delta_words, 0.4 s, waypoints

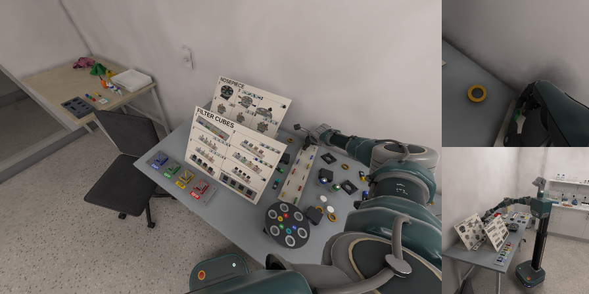R 478 669 548, 0 100 0, 56 0 83, 15, tips 17 25 106, 17 67 108, 6 43 74, -10 40 66, -21 40 59. Base. Head -14 51. Camera 679, 0 78 63, 100 0 0

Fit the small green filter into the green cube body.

R right 0 close 7t500503500i500493500m500500500r500501500l500500500 B500500500
